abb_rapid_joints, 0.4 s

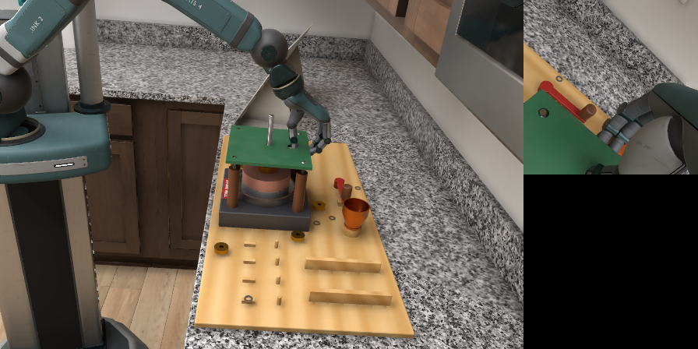R joints -71 33 86 28 0, 255 610 1087, -3 -8 -100, 33 94 -8, 21, tips 15 28 124, 24 64 125, 7 64 125. Torso joints 700. Base. Camera 1145 179 1556, -82 31 -49, 31 95 8
MoveAbsJ [-70.9,33.3,86.4,28.1,0.5], vmax, fine, tool0;
g_MoveTo 21.1;
Set_thumb [15.5,27.8,124.3];
Set_index [24.3,63.8,124.7];
Set_middle [7.0,64.0,124.9];
Set_torso [699.9];
Set_base [0.0,0.0,0.0];

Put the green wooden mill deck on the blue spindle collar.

MoveAbsJ [-71.0,34.4,84.9,29.8,0.7], vmax, fine, tool0;
g_MoveTo 6.0;
Set_thumb [19.7,61.9,110.2];
Set_index [22.0,49.8,119.8];
Set_middle [5.7,48.7,118.5];
Set_base [-0.2,0.0,0.0];
